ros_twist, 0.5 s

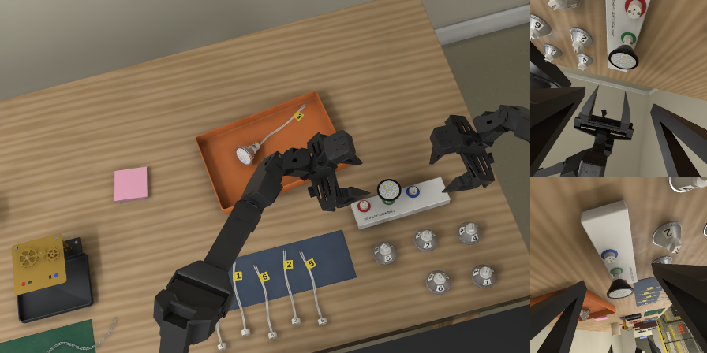R 457 -162 100, -3 58 -81, -100 -4 1, 66. L 471 -4 156, -5 -78 -62, 100 -5 -1, 66. Camera -103 160 1427, 44 1 -90, -23 -97 -13

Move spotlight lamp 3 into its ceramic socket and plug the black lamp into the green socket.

finished: true
